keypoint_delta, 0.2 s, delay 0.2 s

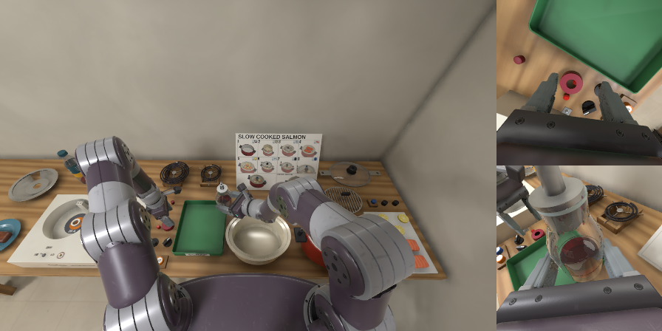R -96 728 442, -75 46 48, 54 1 84, 69. L -341 796 406, 10 99 1, 35 -2 -94, 67. Base. Head 0 49. Camera 891, 0 75 66, 100 0 0

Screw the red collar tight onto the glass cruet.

R500500500506499509494499491 L483525498473503494485500498 B500500500
